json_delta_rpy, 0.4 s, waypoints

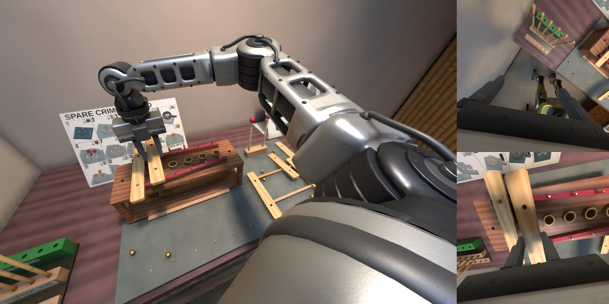R 502 -150 222, -1 1 -100, -33 -94 0, 33. L 371 291 454, 0 0 -100, 0 -100 0, 110. Base. Head -46 40. Camera 99 -61 521, 53 -55 -64, -72 -70 0

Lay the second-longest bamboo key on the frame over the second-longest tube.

{"right": {"position": {"x": 14.1, "y": 1.6, "z": -16.8}, "rotation": {"roll": -0.5, "pitch": -0.2, "yaw": -3.0}, "grip": 0.00}, "left": {"position": {"x": -0.1, "y": 0.0, "z": 0.0}}, "base": {"forward": -0.2, "left": -0.1, "turn_left": 0.0}, "head": {"pan": 0.1, "tilt": 0.0}}
